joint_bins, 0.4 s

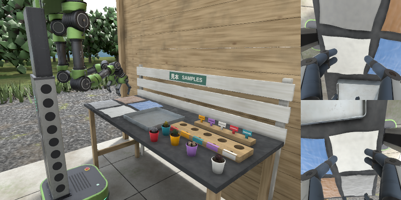R joints -24 -8 117 -15 -73 -157, 448 -91 973, 0 0 -100, -100 0 0, 65, tips 0 -42 145, 12 40 146, -12 40 146. L joints -24 -8 117 -16 -73 -156, 447 89 973, 0 0 -100, 100 0 0, 65, tips 0 42 145, 12 -41 146, -12 -41 146. Torso joints 750. Base. Camera -286 -1497 1320, 56 79 -25, 81 -58 -1

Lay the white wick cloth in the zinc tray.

128 128 128 128 128 128 132 128 128 128 128 128 128 128 128 128 128 128 128 128 128 128 133 128 128 128 128 128 128 128 128 128 99 128 128 128
